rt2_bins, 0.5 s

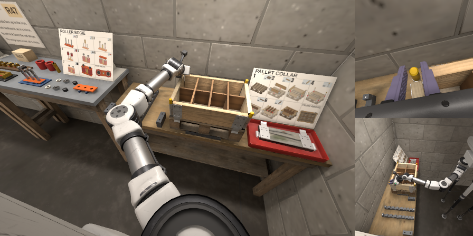R 1025 222 984, 84 2 -55, 3 -100 0, 25. Base. Camera 246 23 1413, 66 20 -73, 29 -96 0

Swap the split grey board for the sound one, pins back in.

0 126 127 148 128 128 128 92 128 128 128
